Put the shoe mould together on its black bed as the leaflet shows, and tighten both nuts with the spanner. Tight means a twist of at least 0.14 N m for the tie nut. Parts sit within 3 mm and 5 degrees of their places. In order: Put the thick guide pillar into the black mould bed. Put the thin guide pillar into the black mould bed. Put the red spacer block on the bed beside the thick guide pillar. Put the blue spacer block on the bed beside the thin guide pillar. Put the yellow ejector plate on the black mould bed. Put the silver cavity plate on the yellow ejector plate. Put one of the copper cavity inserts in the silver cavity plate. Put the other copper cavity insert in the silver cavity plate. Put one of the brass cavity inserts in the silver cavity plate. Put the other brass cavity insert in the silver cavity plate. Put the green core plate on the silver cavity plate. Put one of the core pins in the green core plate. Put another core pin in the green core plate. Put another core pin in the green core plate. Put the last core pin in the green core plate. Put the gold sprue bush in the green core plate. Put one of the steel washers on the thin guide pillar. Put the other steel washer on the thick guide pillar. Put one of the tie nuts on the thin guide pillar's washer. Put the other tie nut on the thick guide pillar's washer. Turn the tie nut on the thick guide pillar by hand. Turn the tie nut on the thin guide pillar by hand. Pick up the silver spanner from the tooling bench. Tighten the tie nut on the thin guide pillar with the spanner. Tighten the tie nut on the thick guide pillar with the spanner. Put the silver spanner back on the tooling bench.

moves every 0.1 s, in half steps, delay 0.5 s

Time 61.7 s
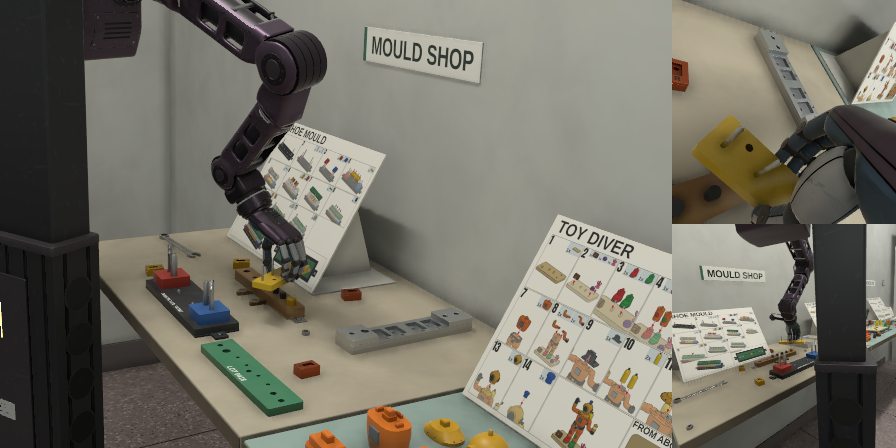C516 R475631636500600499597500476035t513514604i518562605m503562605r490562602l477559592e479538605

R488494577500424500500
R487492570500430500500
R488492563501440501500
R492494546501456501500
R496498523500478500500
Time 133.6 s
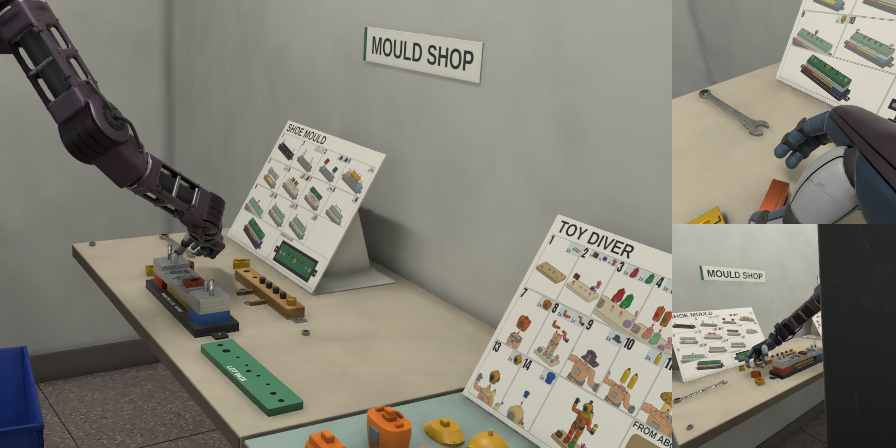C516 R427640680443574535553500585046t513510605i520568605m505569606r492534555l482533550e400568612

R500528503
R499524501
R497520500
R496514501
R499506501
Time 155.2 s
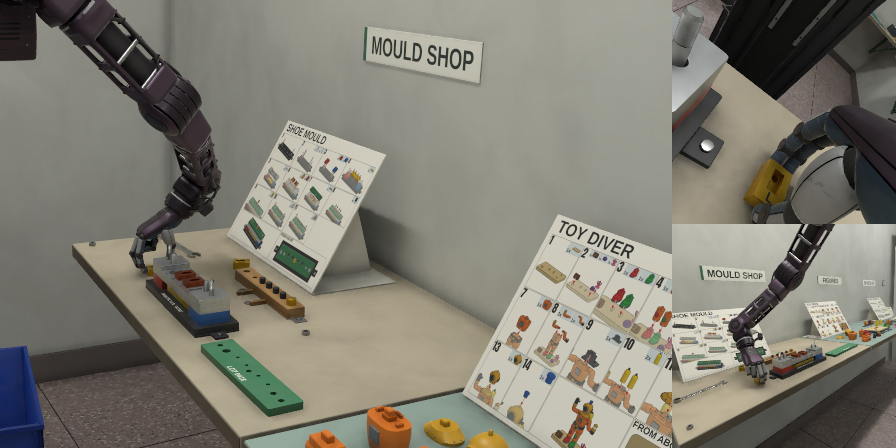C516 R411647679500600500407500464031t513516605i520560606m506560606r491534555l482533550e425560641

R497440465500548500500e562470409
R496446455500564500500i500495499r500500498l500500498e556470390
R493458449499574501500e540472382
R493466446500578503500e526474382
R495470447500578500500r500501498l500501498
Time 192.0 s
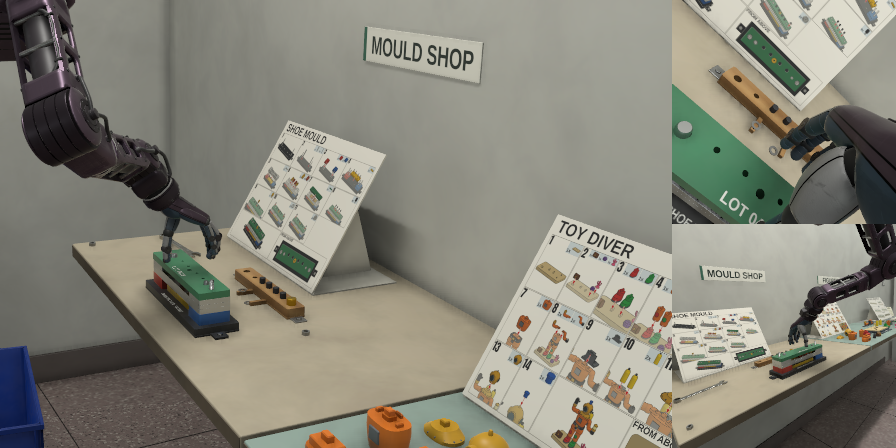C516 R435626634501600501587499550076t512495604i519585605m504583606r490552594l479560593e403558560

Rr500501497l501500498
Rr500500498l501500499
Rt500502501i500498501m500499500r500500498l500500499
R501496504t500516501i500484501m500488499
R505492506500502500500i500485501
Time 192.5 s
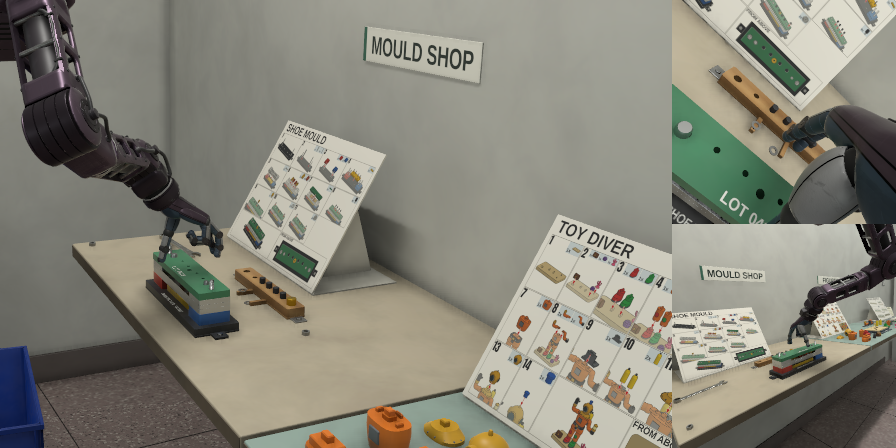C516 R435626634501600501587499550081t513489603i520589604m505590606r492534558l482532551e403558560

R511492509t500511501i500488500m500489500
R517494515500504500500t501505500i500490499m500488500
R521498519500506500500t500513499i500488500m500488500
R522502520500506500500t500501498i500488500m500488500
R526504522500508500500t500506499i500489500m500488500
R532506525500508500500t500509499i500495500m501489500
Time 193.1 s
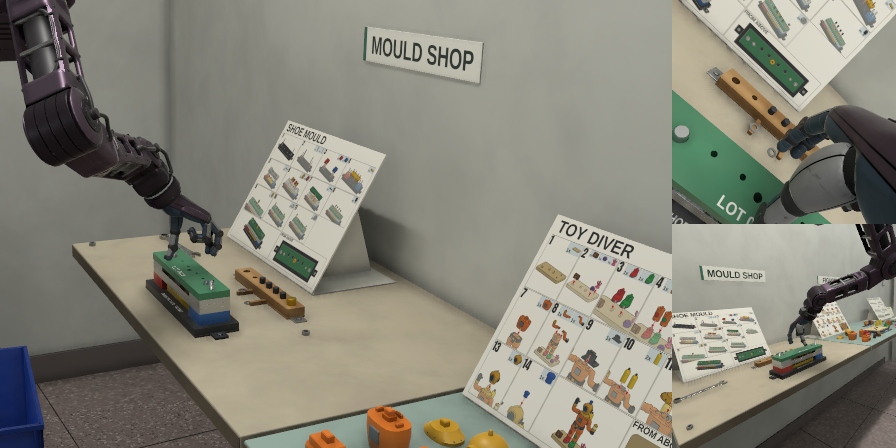C516 R436625635501600501587499549060t512503606i520574605m505578605r492534556l482532550e403558560

R535508528499508501500i500496500m501495500
R536508529497508500500t500504500i500499500
R537508531499510499500t501504499i500495499m500496499r500500499l500501499
R536510532500510500500t500503500i500499500m500498500l500501500
R537510531500510500500t500504500
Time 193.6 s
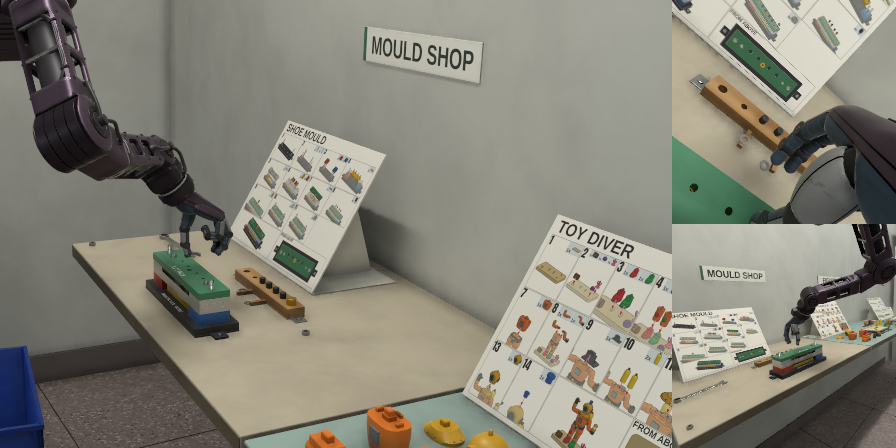C516 R443625640501600501590499543033t513513605i520558605m505560605r492534556l482532550e405562566

R537510531500510500500t500507499i499497499m499497499
R537510531500510500500t500499500i500501500m499500500
R537510531500510500500t500506499i500497499m500497499r500500499l500500499
R536510529500510500500t500498501i500502501m500502501r500500501l500499500
R535510528500510500500r500500501
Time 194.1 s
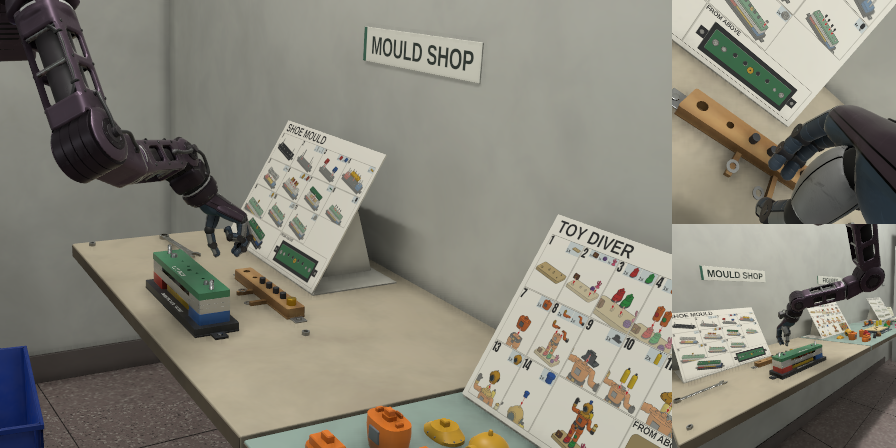C516 R452628648500600500593500536022t513521604i520555605m506556605r492534555l482533550e409568576

R530514524500508500500i500502501
R525516521499506499500e513504532
R515518513
R507520507500502500500
R500516503
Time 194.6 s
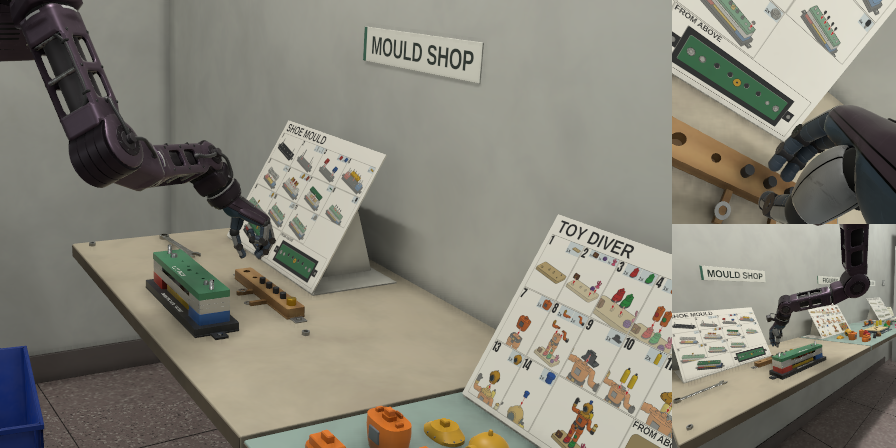C516 R462631655499600500596500527019t513524604i520555605m505555605r492534556l482533550e412572588

R497508500
R497502500
hold
hold
R499512501
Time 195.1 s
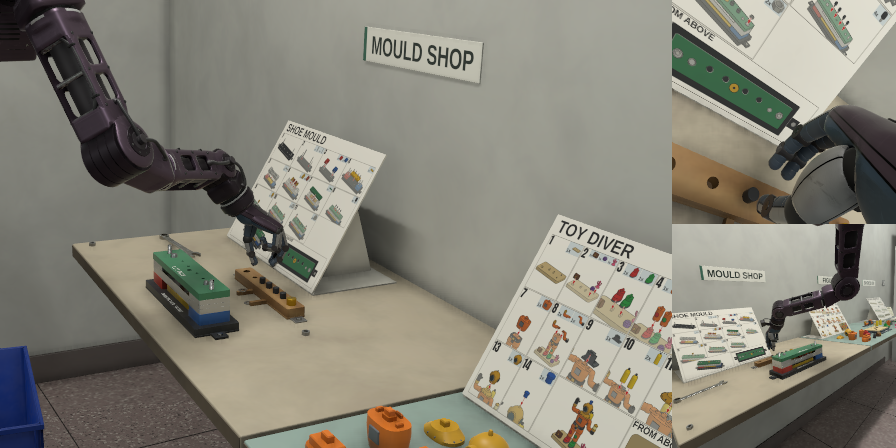C516 R466636658499600500597501524021t513522605i520556606m505556605r492534556l482532550e413573594

R499524501500500497500
R499528501
R499526501
R500520500
R499514501
R499506501
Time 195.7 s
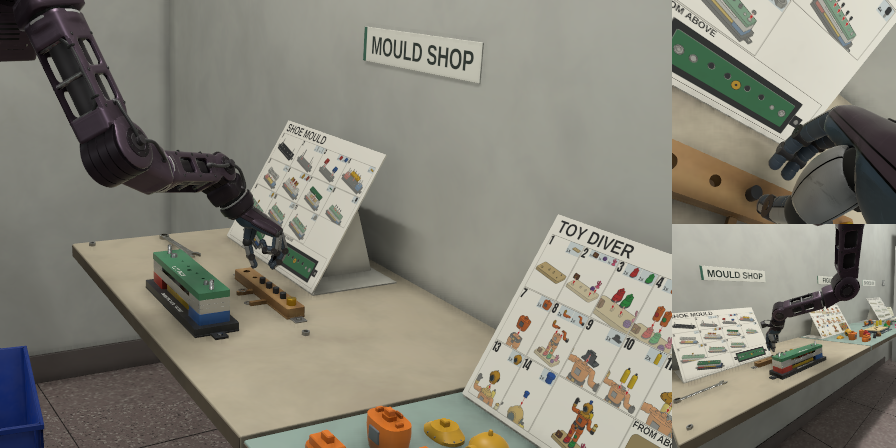C516 R466638658500600500597500524021t513522605i520556606m505556605r492534556l482532550e412574595

R499502501
hold
hold
Rt500506500i500494500m500495500
hold
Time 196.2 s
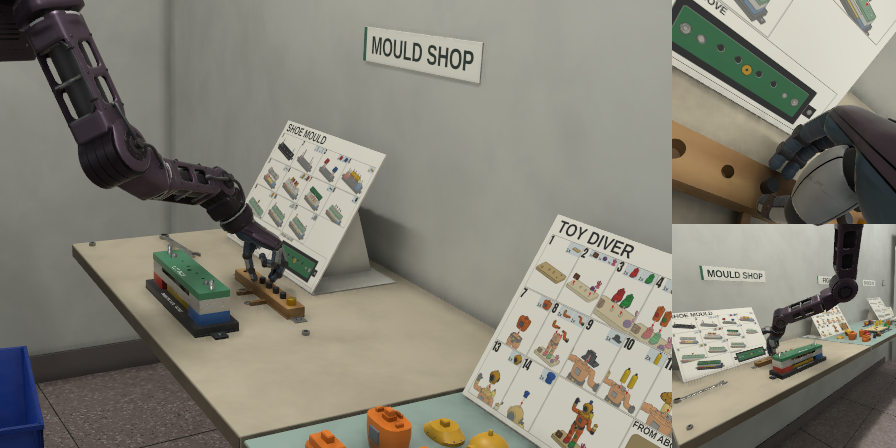C516 R466643658501600500597499524021t513522605i520556606m505556605r492534556l482532550e411575597

Ri500494500m500495500
Rt500505500i500494500m500494500
Rt500505500i500494500m500495500
Rt500499500i500493500m500494500
Rt500499499i500498499m500494499
Rt500506499i499496499m500499499r500500499
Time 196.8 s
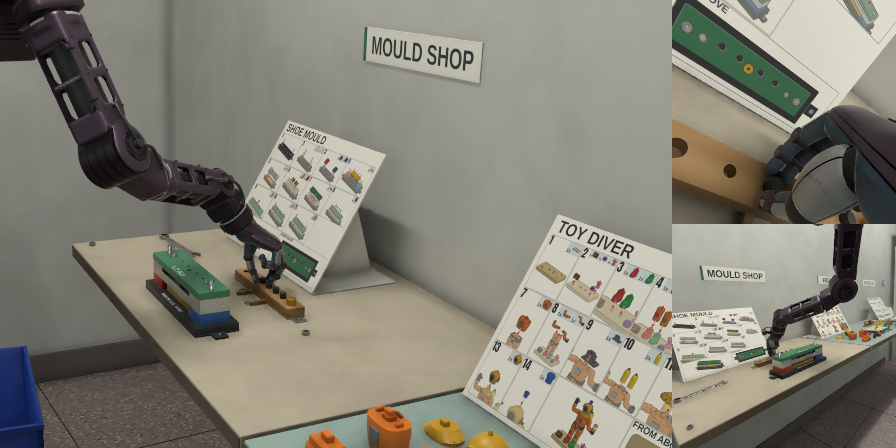C516 R466643658501600500597499524010t513528605i520550606m505551606r492534556l482532550e411575597

Rt501512497i499497498m500499498r500500498l501501498
Rt501510498m500500499r500500497
R497496500t501507498
R497478500m500498499r500500498l500500498
R492460500500498500500r500501498
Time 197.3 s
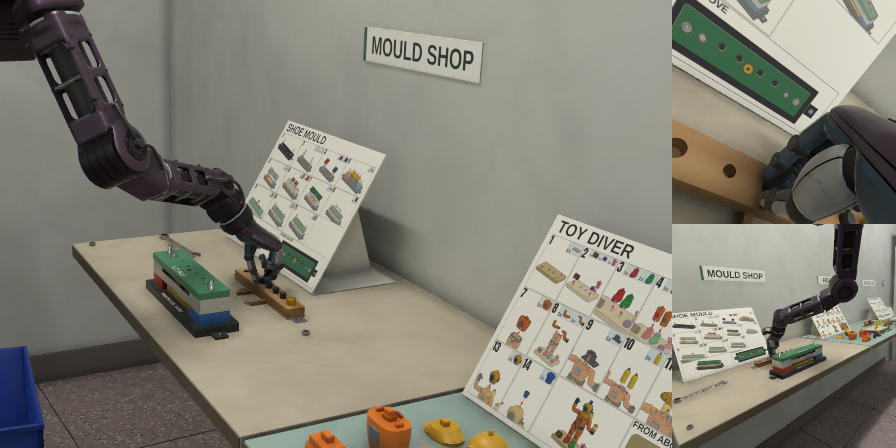C516 R466643658501600500597499524006t513527605i520545606m505545606r492534556l482532550e411575597

R464446490500492500500
R431438479500486500500
R406434470500482500500t501507498i499495499m500497499r500500499l500501499e481478416
R392438467500480500500t501508498e479472416
R384444467499478501500r500500499
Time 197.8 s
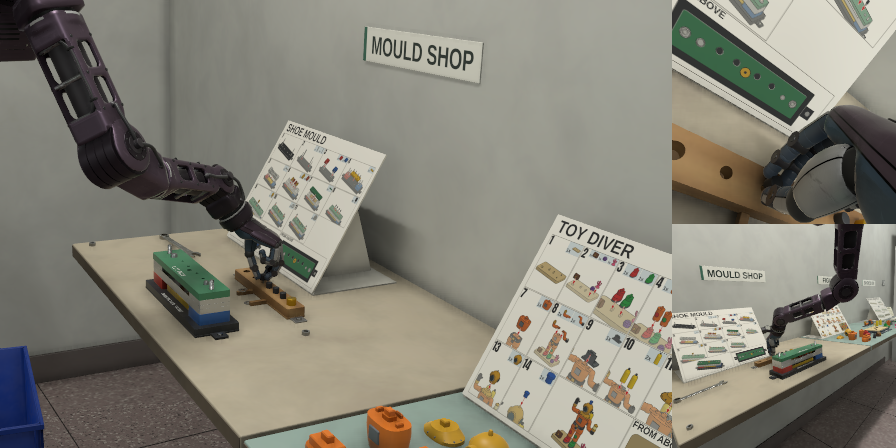C516 R466639658501600500597499525005t513529605i520546606m505547605r492534552l482533547e412574595

R388454468499478501500r500501499l500500499
R409488473500482503500i498495498
R437522482501486501500
R468526492
R487512498
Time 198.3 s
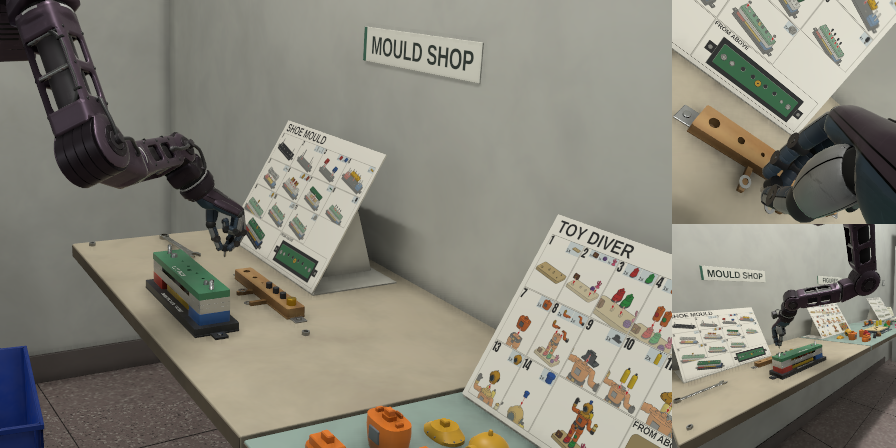C516 R440622650501600500591499541004t513530605i521546606m505547606r492535551l482534546e406569575

R497504503499500501500
hold
hold
R503506500
R506512500501500499500
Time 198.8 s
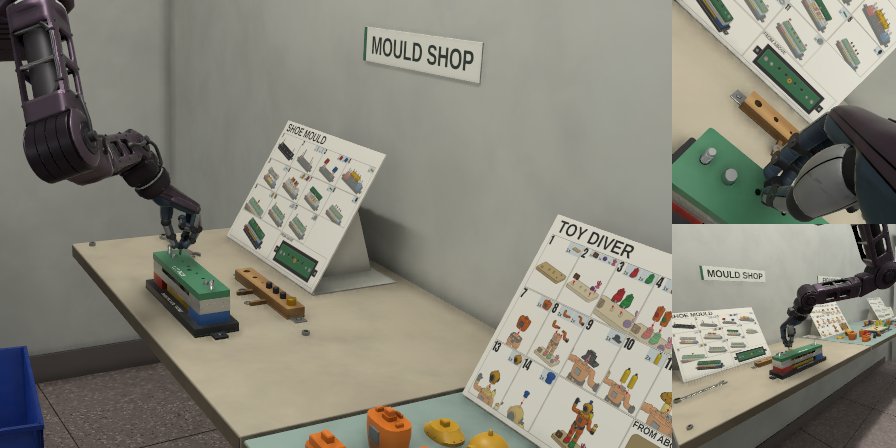C516 R429624646501600501588499548004t512530605i520546606m505547606r492535550l482534545e400566568

R506512500
R504508502
R503506503
R503504503
R501504501
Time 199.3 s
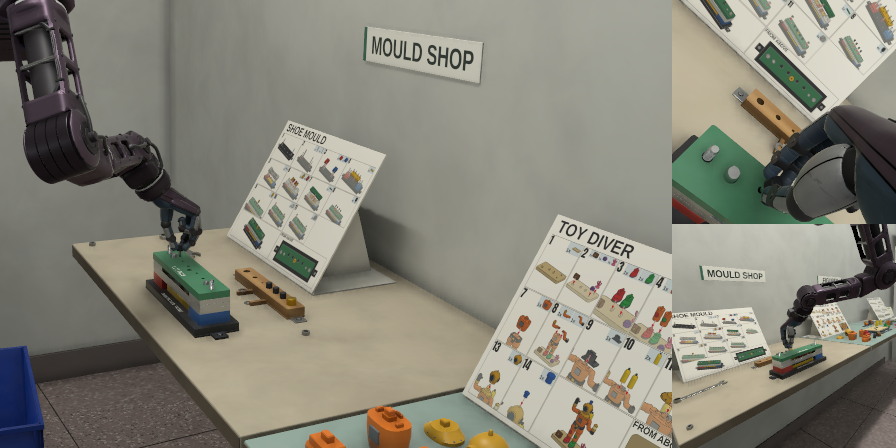C516 R429626646500600501588499548004t512530605i520546606m505547606r492535550l482534545e400567569

hold
R499504501
R499508501
R499512501
R499512501
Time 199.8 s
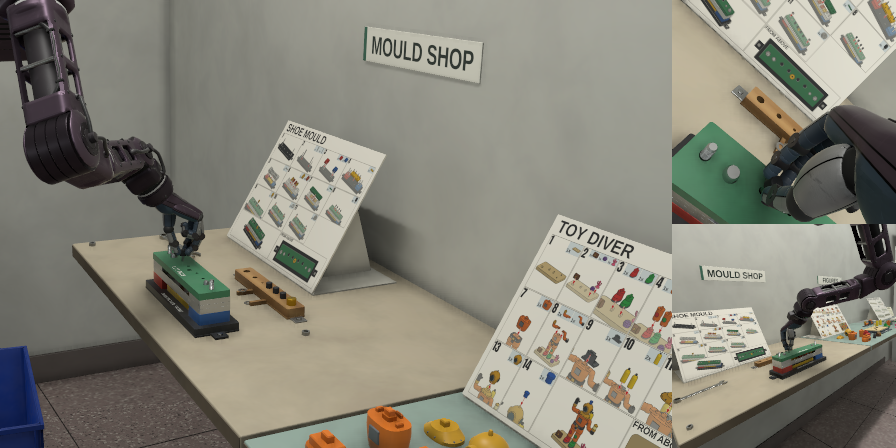C516 R430627646500600501588499548004t513530605i520546606m505547606r492535550l482534545e400567569

R500508503
hold
hold
Rt502506499i499496499
Rt501502500i500499500m500499500
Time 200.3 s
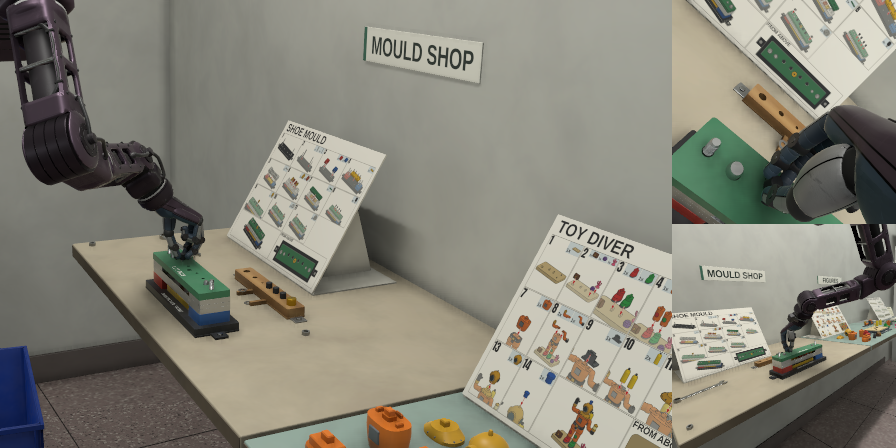C516 R430630646500600501588499548004t513530605i520546606m505547606r492535550l482534545e399568569

Rt500499500i500501500m500501500
Rt500497500i500503500m500504500
Rt500495500i500506500m500506500
Rt500491499i501511499m500510500r500499502l500500501
Rt500491499i499508499m500507500r500499504
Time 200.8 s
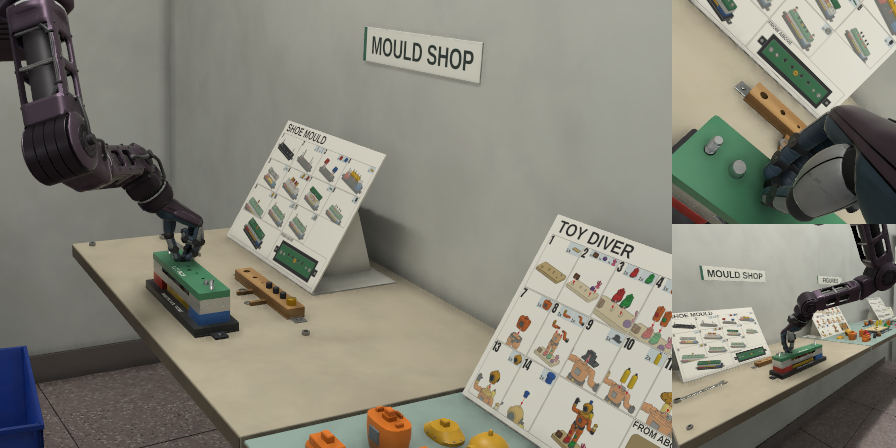C516 R430630646501600501588499548005t513529605i520546606m505547606r492535550l482534545e399568570

Rt500494499i499504499m500503500l500500501
R499500501t500501500r500499503l500500501
Rr500500502l500500501
R499496501l500500501
R499482501r500500501l501499503
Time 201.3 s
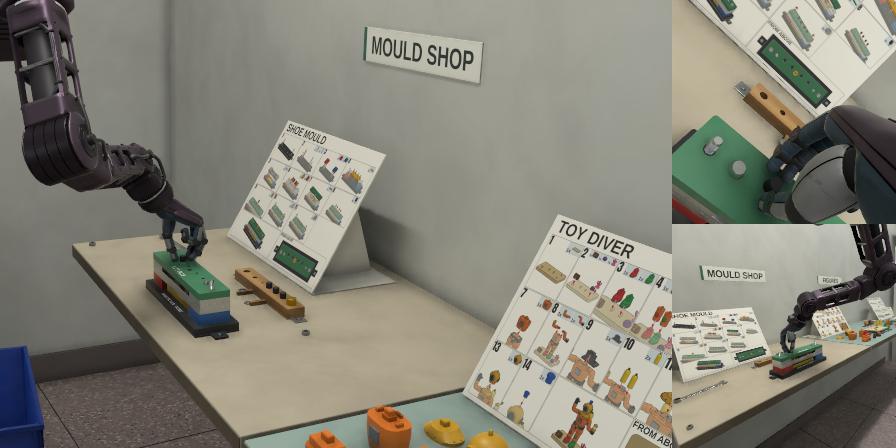C516 R430630646500600501588499548022t513521605i521556606m505556606r492535552l482534546e399568570

R501466499500502500500
R516460488499512501500
R537468479497520500500l500500501e519486491
R568488491497522500500e531496509
R596508509500522500500e540508534
R608516525500518500500
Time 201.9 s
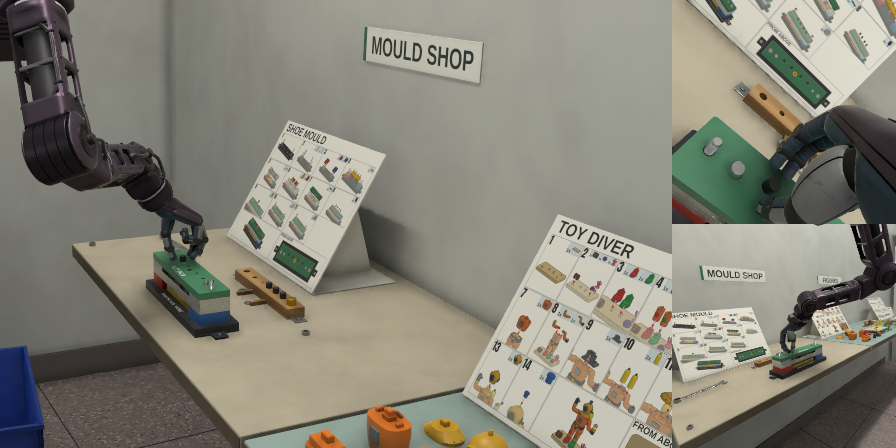C516 R430628646501600501588499548022t513522605i520556605m505556606r492534555l482533548e399567569

R608516533500514500500
R604522534500512500500
R592532531500510500500
R564544522499506499500
R536552512
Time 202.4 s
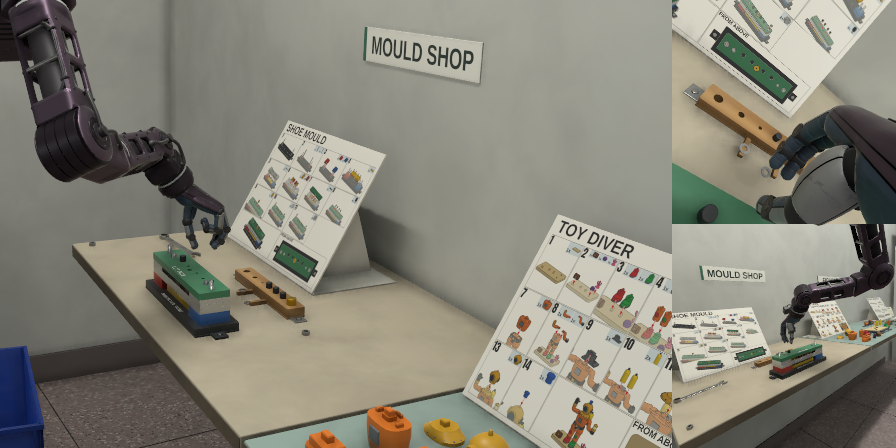C516 R446624644500600500595500533022t513522605i520556605m505556606r492534556l482533550e407567573

R513536505
R501512501
hold
R497500500500502500500
R499500501
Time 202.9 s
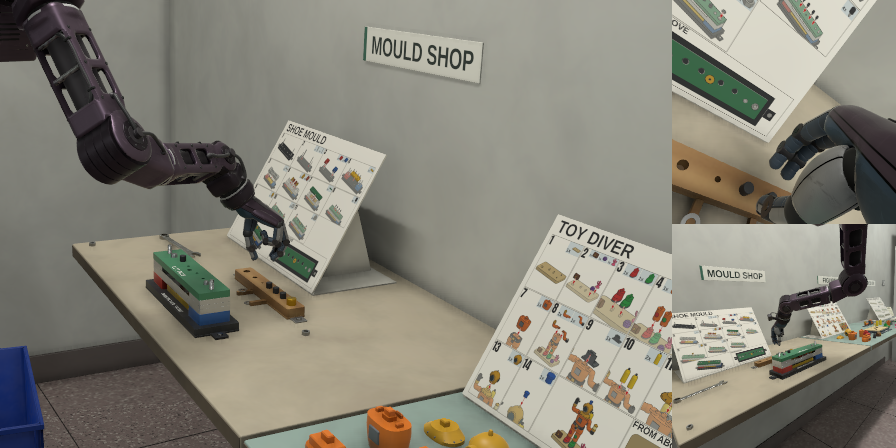C516 R469633651499600500597501524022t513522605i520556605m505556606r492534556l482533550e414571589

hold
R499506501
R497520500
R497528500
R499528501
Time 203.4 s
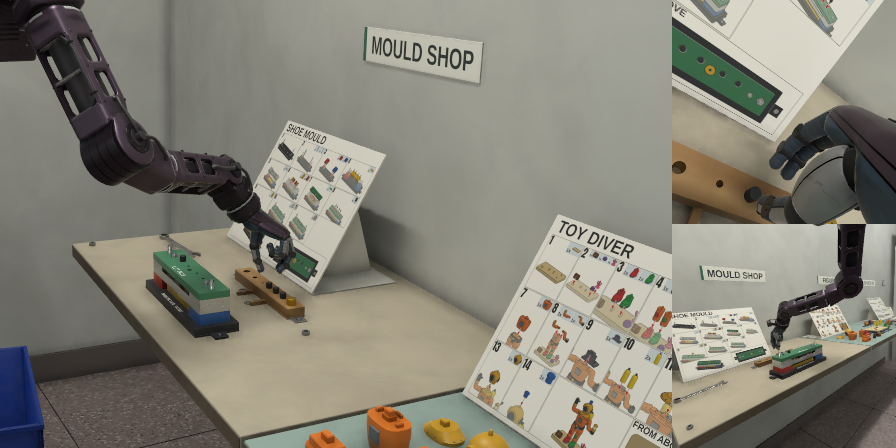C516 R470636651500600500597500524022t513522605i520556605m505556606r492534556l482533550e414571590

R499522501
R499516501
R499510501
hold
hold
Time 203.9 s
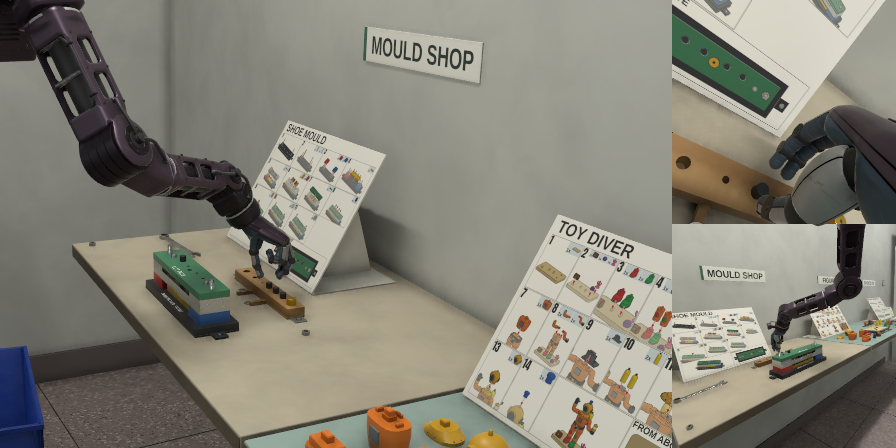C516 R470640651500600500597500524022t513522605i520556605m505556606r492534556l482533550e413573592

hold
Rt500505500i500496500m500494500
hold
Rt500505500i500496500m500494500
Rt500505500i500495500m500494500
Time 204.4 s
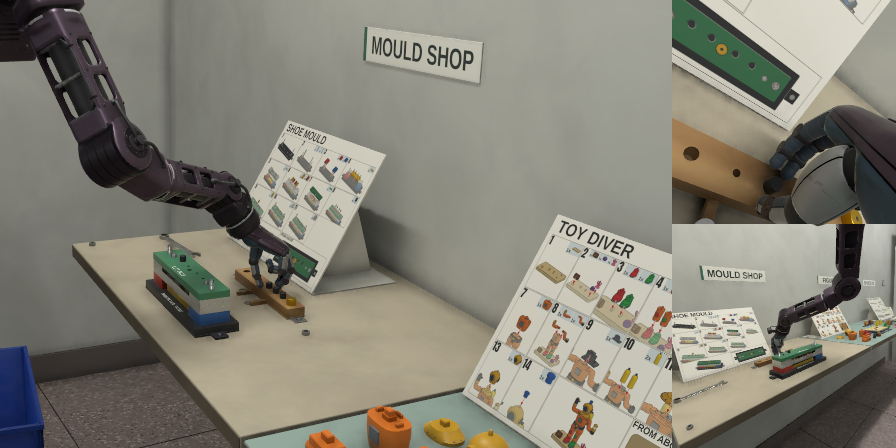C516 R470643651500600500597500524022t513522605i520556605m505556606r492534556l482533550e413573593

Rt500505500m500494500
Rt500505500i500495500m500494500
Rt500500499i500495500m500499499
Ri500495500
Rt500506498i500499499m500496498
Rt500510498i500499499m500495499r500500498l500500499
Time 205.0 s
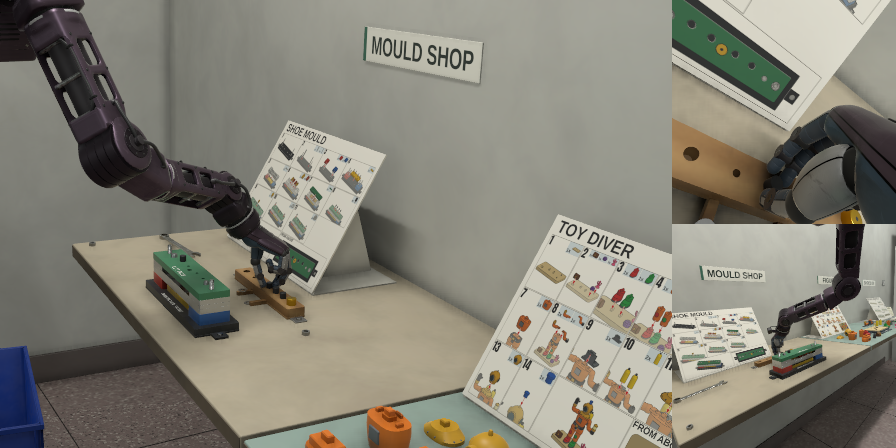C516 R470643651500600500597500524008t513528605i520550605m505547606r492534556l482533550e413573593

R497488500i500500499l500500498
R497470500t500508498i499498499r500500497e509488480
R479452495501496499500t500506499l501500498
R447440484500490500500i499497499r500500498
R417436473500484500500
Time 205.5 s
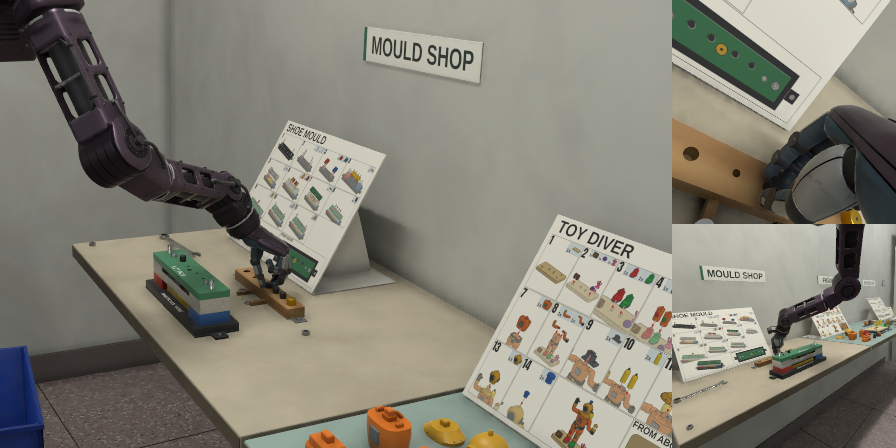C516 R470643651500600500597500524005t513529605i520547605m505546606r492534555l482533550e413573593

R399436469500480500500t500508498r499501498l500501499
R391440466500478500500i499497499m499495497
R386446464499476501500t500508497l500501499e477456420
R399470469499478501500r500501499l500500499e476464437
R424510478500484500500e471484464
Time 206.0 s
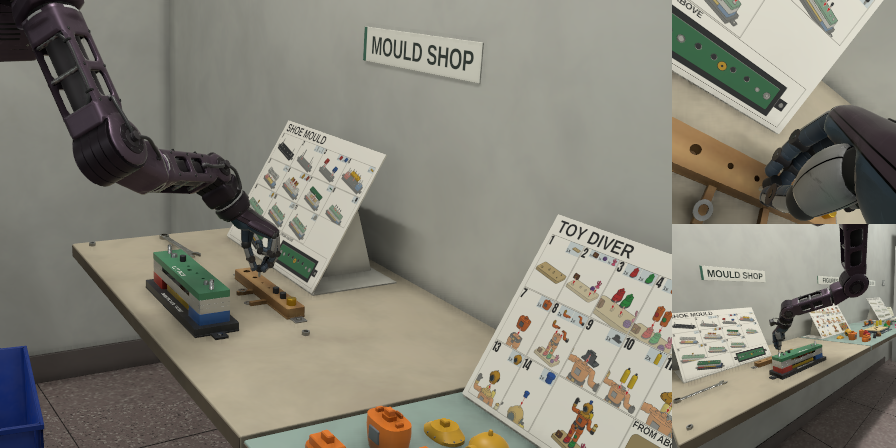C516 R460631648500600500595500530005t513529605i520548605m506546606r492534552l483533547e411569581

R452528487500490500500
R479520495
hold
hold
R500500503
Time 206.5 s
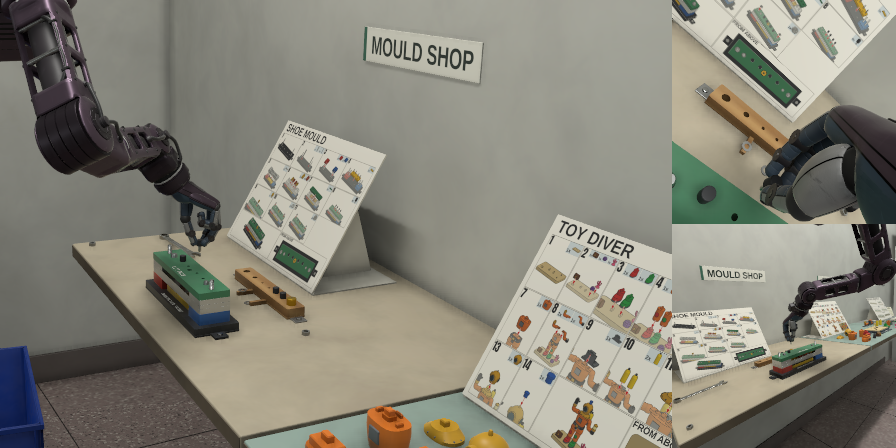C516 R435622640501600500588499547004t513530605i520548605m505545606r491535550l482534546e403562564

hold
hold
R501506501
R506510500
R506510500
R506508500
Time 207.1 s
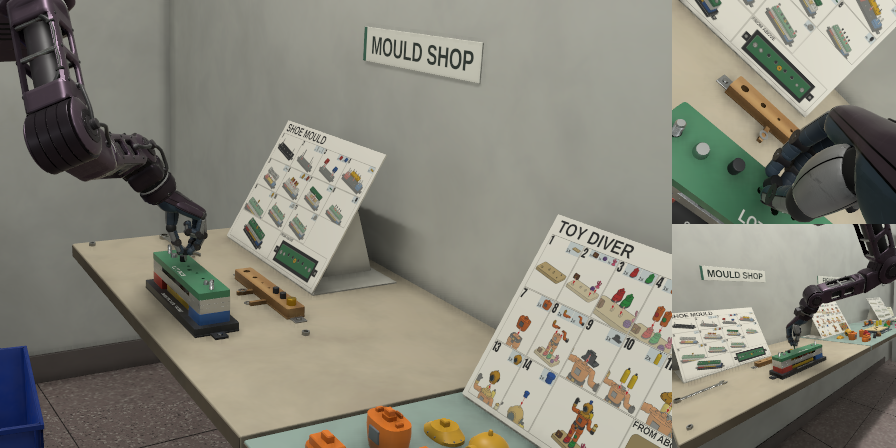C516 R432625639500600500588500548004t513530605i520548605m505545606r492535550l482534545e402562563

R504506502t499508498i500496499m500496499
R503504503
R501504501
hold
R499504501
R497508503
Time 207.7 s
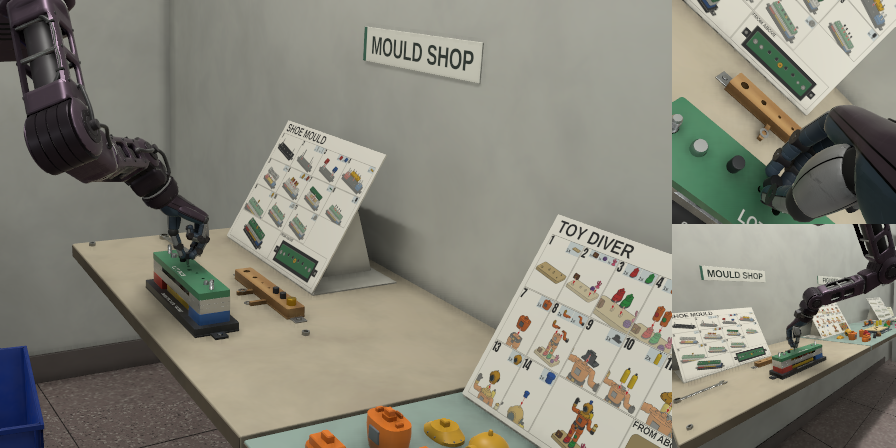C516 R434627639500600500588500548004t513530605i520548605m505545606r492535550l482534545e402562564

R497512503
R500512503
R500508503
hold
hold
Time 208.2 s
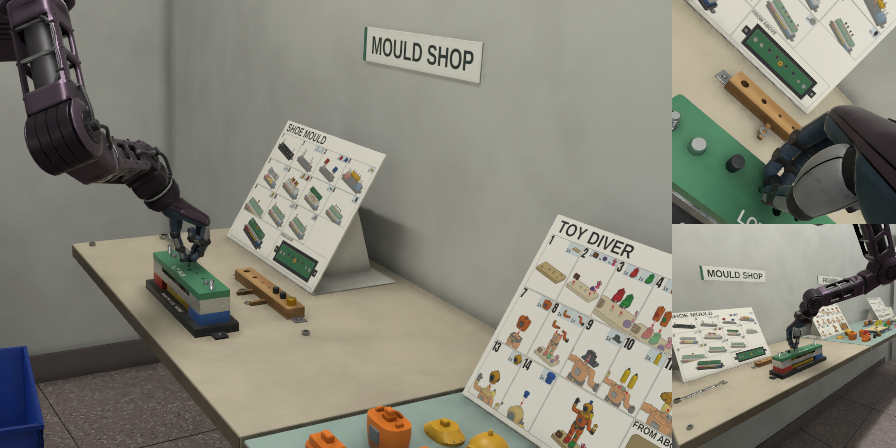C516 R434628639500600500588500548004t513530605i521548606m505545606r492535550l482534545e402563564

Rt500505499m500497499
Rt500502500i500499500m500499500
Rt500499500i500501500m500501500
Rt500497500i500504500m500504500
Rt500495500i500505500m500506500
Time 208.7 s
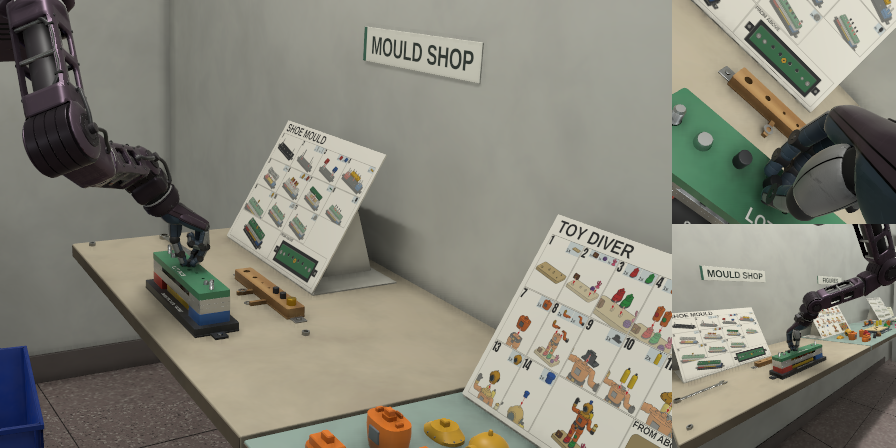C516 R434630639501600500588500548004t513530605i520548605m505545606r492535550l482534545e401563565

Rt500492499i500510500m500513499r500499502l500500501
Rt500495499i500506500m500510499r500499504l500499503
Rm500505499l500499503
Ri499500500r500499503l501499503
Ri499499500r500500502
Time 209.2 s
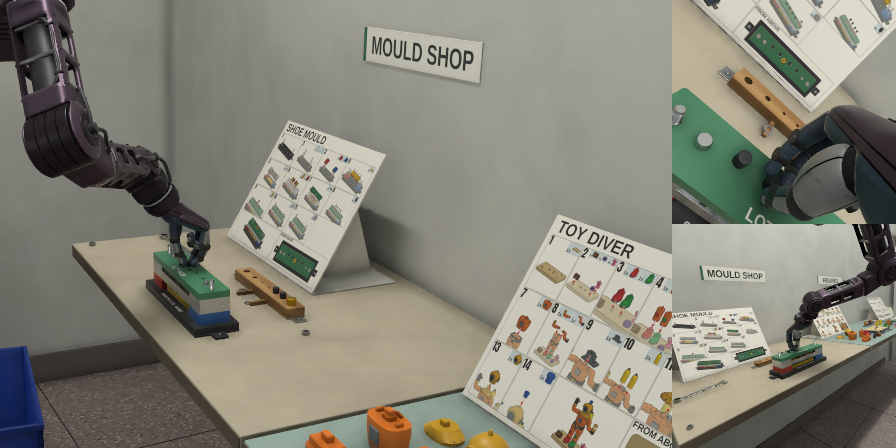C516 R434630639501600500588500548008t513528605i521550606m505547606r492535550l482534545e401563565

R499496501
R499480501r500500501
R501464499500504500500
R510460493500520500500
R526466489500536500500
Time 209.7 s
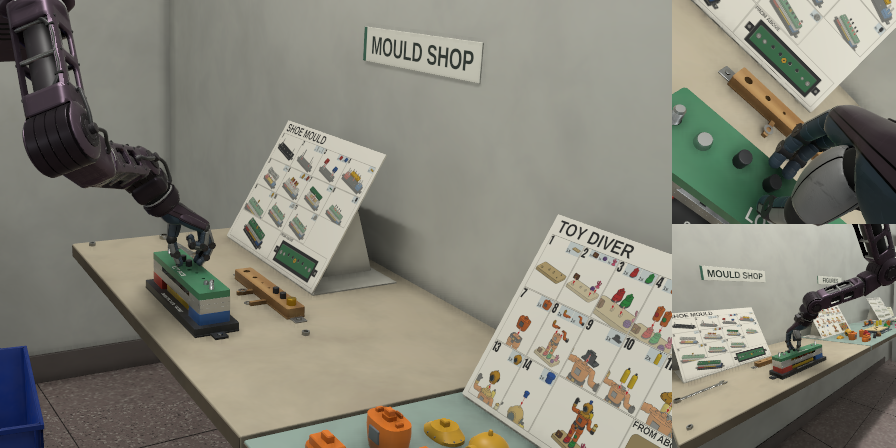C516 R434630639500600500588500548022t513522604i520557606m505557605r492534555l482532549e401563565

R558488498499544501500
R590510511499544501500e522532553
R610518523500538500500t500501500e539530568
R614516528500530500500
R611522530500526500500
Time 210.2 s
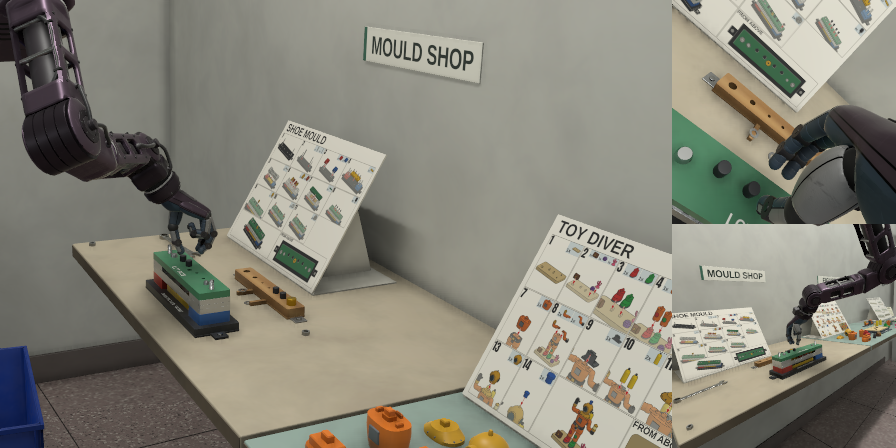C516 R436622637500600500593499536022t513522604i520556606m505557605r492534555l482532550e400563564

R598532528500522500500
R569546521499514499500
R539552513500506497500
R514538506500502497500
hold
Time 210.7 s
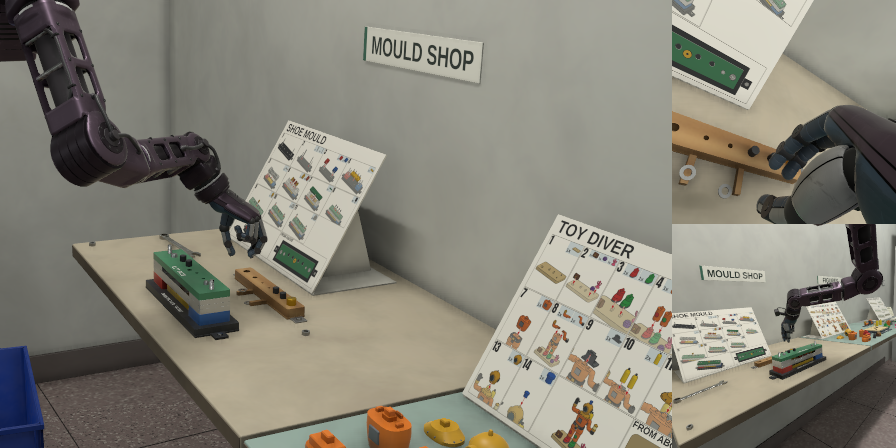C516 R463627642499600500600501505021t513523604i520556606m505557605r492534555l482532550e409570581

hold
hold
hold
R499512499
R499526499
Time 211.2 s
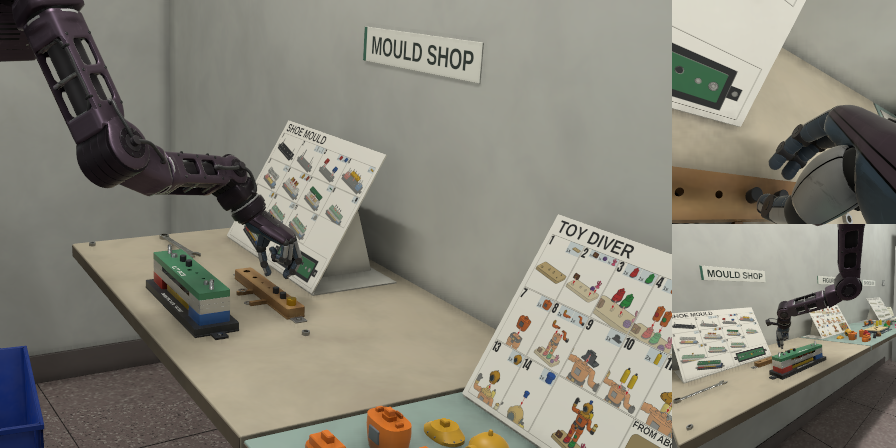C516 R474636645500600500600500498021t513523604i520556606m505557605r492534555l482532550e412573592

R497530500
R499526501
R499520501
R499514501
hold
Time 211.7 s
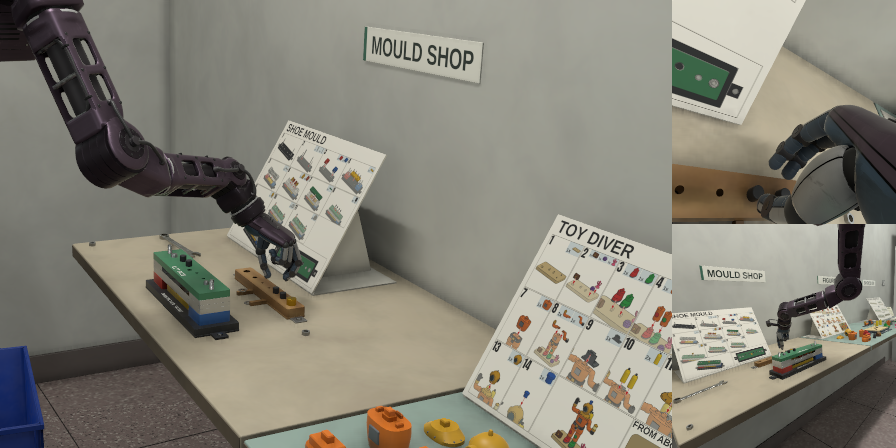C516 R474639645500600500600500498021t513523604i520556606m505557605r492534555l482532550e411573593

hold
hold
Rt500504500i500494500m501495500
hold
Rt500504500i500494500m500495500
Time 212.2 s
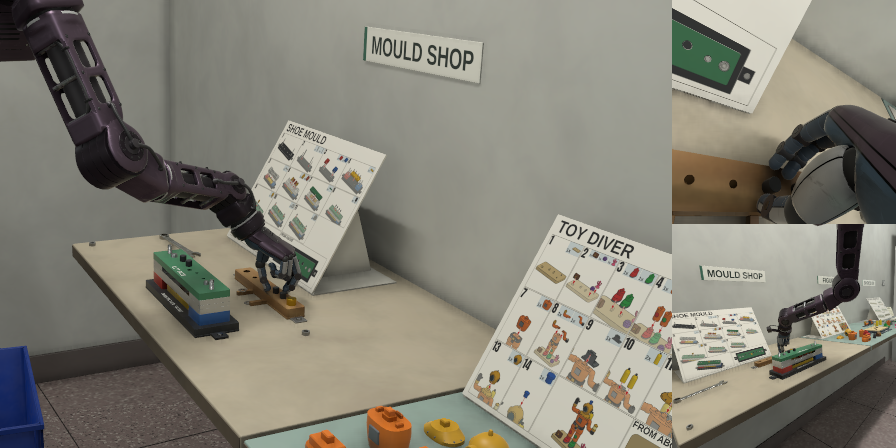C516 R473643645500600500600500498021t513523604i520556606m505557605r492534555l482532550e411574595

Rt500504500i500494500m500495500
Rt500504500i500494500m500495500
Rt500504500i500493500m500495500
Rt500499500i500498499m500495500
Rt500501500i500498499m500498500
Rt500507498i499495498m500498499r500500499
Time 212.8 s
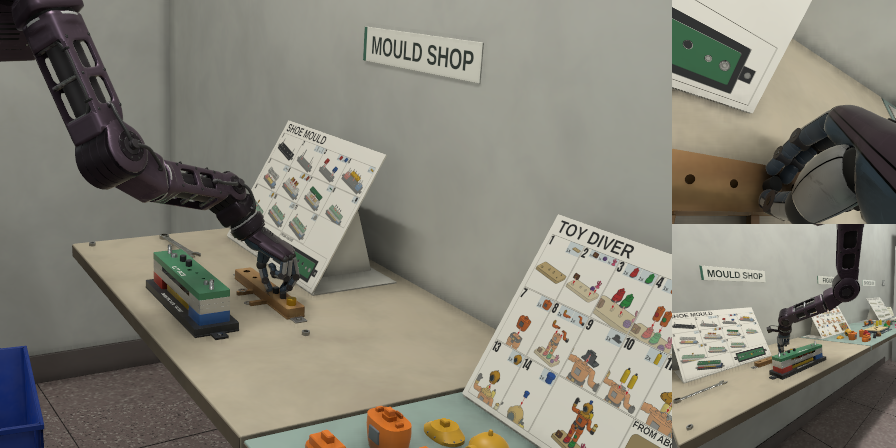C516 R473643645500600500600500498010t513527604i520549606m505551605r492534555l482532550e411574595

Rr500500498l500501498
R497490500i499496499m500499499l500500498
R497470500t501506498r500500497l500500498
R480452494500496500500l500501498
R450440481500490500500l500501499e489482430
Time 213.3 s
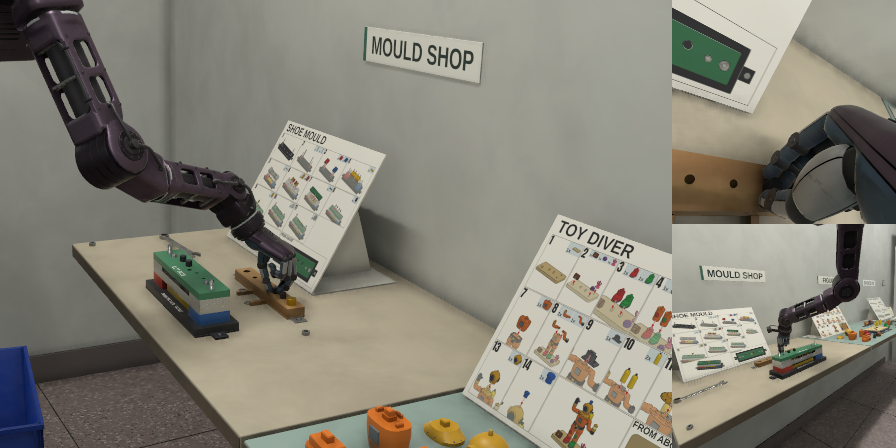C516 R473643645500600500600500498006t513527605i520546606m506546606r492534555l482532550e411574595

R422436469500484500500e480474409
R404436462500480500500m499497498r500501499l500500499e472466403
R392438458500478500500t502506498i499495498e466458403
R388444457500476500500r500501498
R402470463499478501500
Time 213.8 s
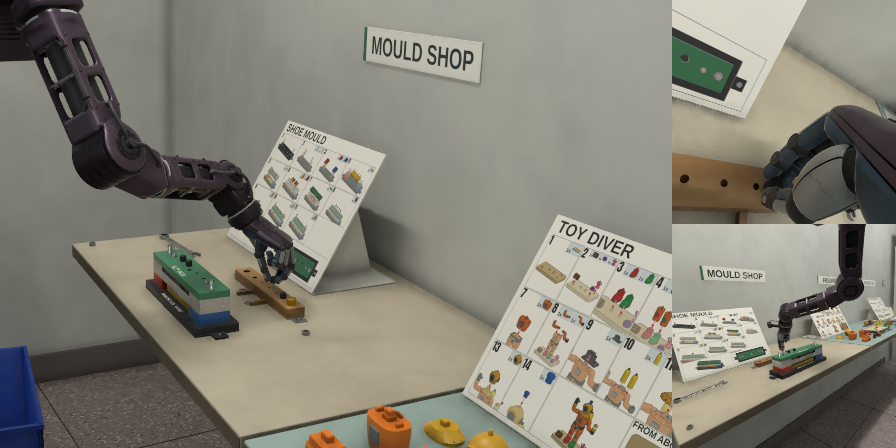C516 R469635643500600500600500501005t512529604i521545606m506547606r492534552l482534547e410572587

R427508472499484501500
R457526486
R482520495500496500500
hold
hold
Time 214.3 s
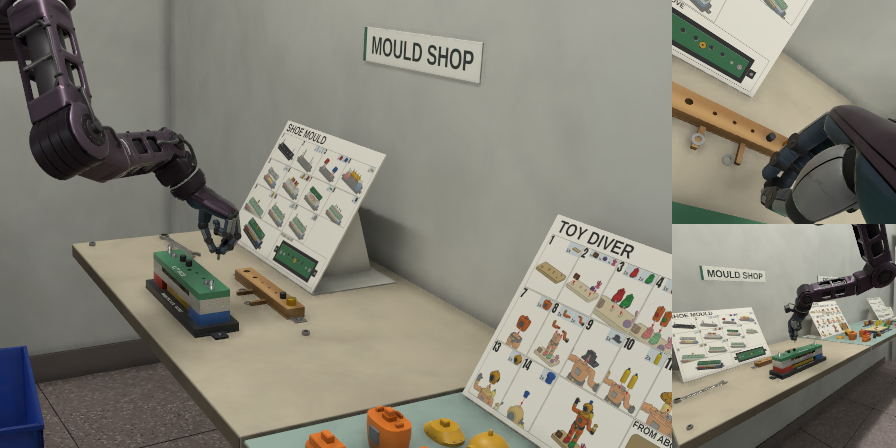C516 R443621632500600500598500520004t513529604i521544606m505546605r492535550l482534546e401562564

hold
hold
hold
hold
R500498503
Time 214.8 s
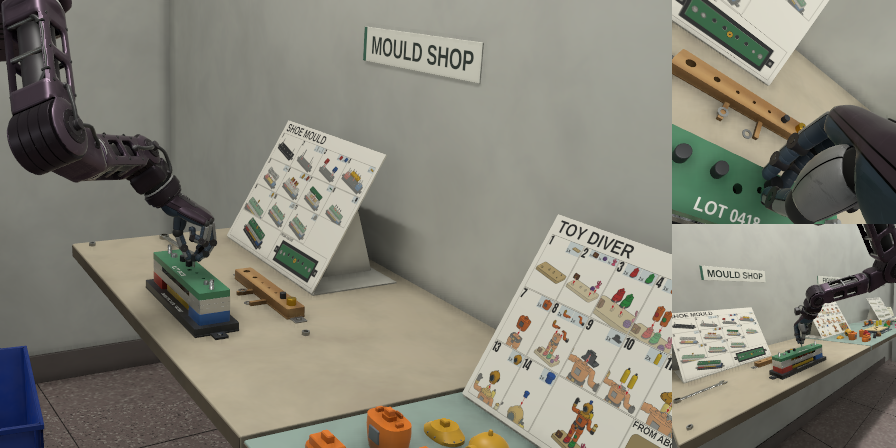C516 R438625630500600500597500524004t513529604i521545606m505546605r492535550l482534546e397562561

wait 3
R501508501503500500500
R504514499507500499500
R504512499
R504508499
R503506500
R503506500
hold
R501502501
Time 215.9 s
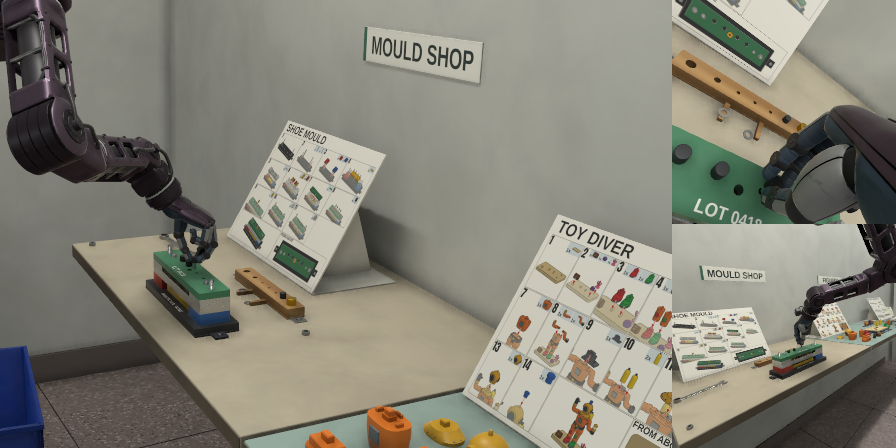C516 R438626630501600503597499524004t513529604i521545606m505546605r492535550l482534546e396562561

R500504503
R498508504
R497512503
R499512501
hold
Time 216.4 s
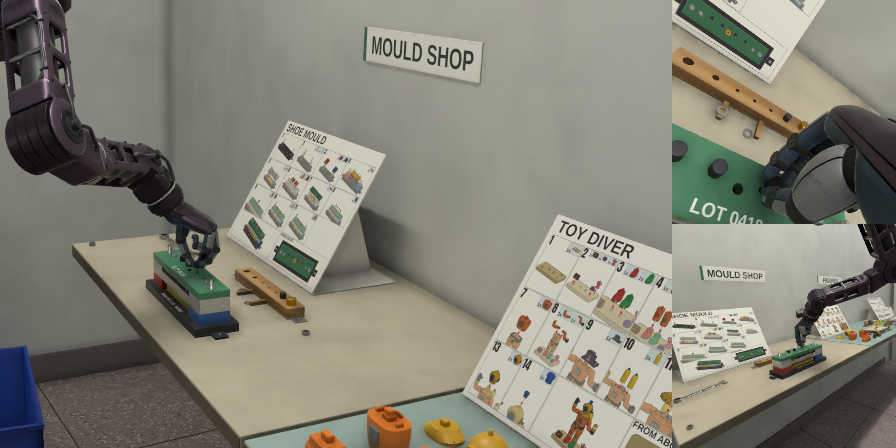C516 R439627630501600503597499524004t513529604i521545606m505546605r492535550l482534546e396562561

R500502503
Rt500507499l500501499
hold
hold
Rt501503499i499498499m500499500
